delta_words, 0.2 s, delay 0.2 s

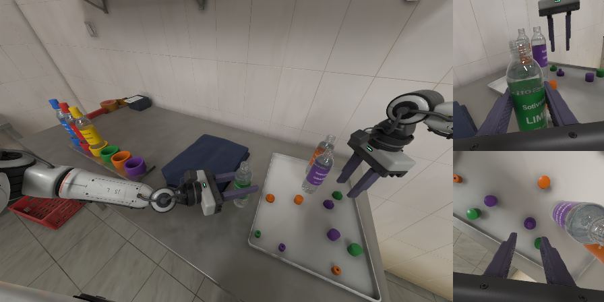R 376 387 288, 0 100 -1, -2 1 100, 43. L 74 394 312, 92 17 36, 36 0 -93, 51. Base. Head 14 40. Camera 503, 0 64 76, 100 0 0

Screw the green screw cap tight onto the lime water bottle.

R right 39 down 60 away 38 ccw 8 L right 0 tipaway 0 close 2 B500500500 E501500
